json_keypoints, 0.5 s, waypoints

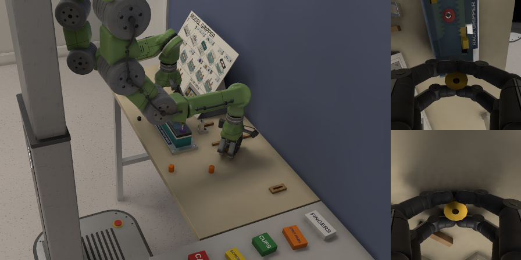R 482 -163 0, 0 0 -100, -77 -64 0, 2, tips 18 -11 129, 18 7 128, -18 7 128, -18 -8 128. L 336 81 94, 1 1 -100, -99 14 -1, 0, tips 18 7 130, 18 -6 129, -18 -6 129, -18 6 129. Base. Camera -235 -1213 1050, 38 70 -60, 90 -42 8
{"right": {"points": [482.6, -162.4, 119.6, 490.7, -155.7, -0.4, 473.9, -169.7, -0.3], "thumb": [18.4, -10.5, 128.9], "index": [18.4, 7.3, 128.4], "middle": [-18.4, 7.0, 128.0], "ring": [-18.4, -7.6, 128.5]}, "left": {"points": [335.3, 80.6, 213.8, 326.1, 82.7, 93.8, 345.9, 79.9, 93.9], "thumb": [18.4, 6.7, 129.8], "index": [18.4, -5.5, 129.5], "middle": [-18.4, -5.6, 129.4], "ring": [-18.4, 6.4, 129.3]}, "base": [0.0, 0.0, 0.000]}

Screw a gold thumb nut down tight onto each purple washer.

{"right": {"points": [465.7, -151.2, 147.5, 471.6, -143.8, 27.5, 458.9, -159.3, 27.6], "thumb": [18.4, -5.7, 127.9], "index": [18.4, 0.4, 126.2], "middle": [-18.4, 0.1, 125.8], "ring": [-18.4, -0.7, 126.0]}, "left": {"points": [335.2, 80.5, 214.0, 326.1, 82.6, 93.9, 345.9, 79.8, 94.0], "thumb": [18.2, -0.2, 125.7], "index": [17.4, 4.5, 123.5], "middle": [-19.4, 5.5, 122.4], "ring": [-19.4, -4.5, 123.1]}, "base": [0.0, -0.1, 0.000]}
